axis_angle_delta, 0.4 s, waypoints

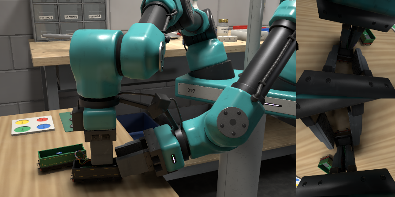R 834 -3 49, 1 0 -100, 75 67 0, 5. L 808 27 37, 65 -71 -26, -74 -68 0, 34. Camera 1228 369 329, -79 -54 -30, -56 83 0

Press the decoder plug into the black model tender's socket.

right position: 0.0 0.0 -0.6; gripper: 0.0
left position: 0.0 0.0 -0.1; rotation: 0.55 0.83 -0.05 0.1; gripper: 2.8
